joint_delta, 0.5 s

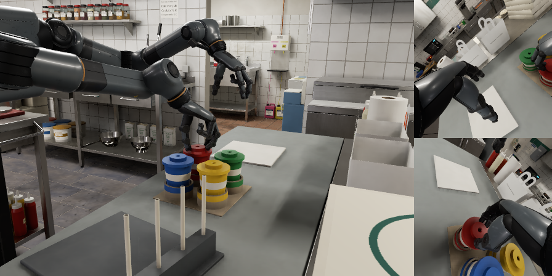R joints 79 16 -83 80 52 -52 52, 586 200 118, -1 0 -100, 77 64 -1, 39, tips 15 16 124, 26 73 125, 6 71 125, -14 43 56. L joints 24 66 -6 102 66 -76 11, 611 407 240, -1 -1 -100, -98 17 1, 92, tips 17 8 123, 29 -101 125, 6 -101 125, -13 -40 66. Torso joints 758. Camera 923 -662 392, -33 91 -26, 94 34 1

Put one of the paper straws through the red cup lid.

R498576522562500467524514t500495500i501508500m500510500r500498506 L499500499501498501501500t500500500m500500500r500500500 T501
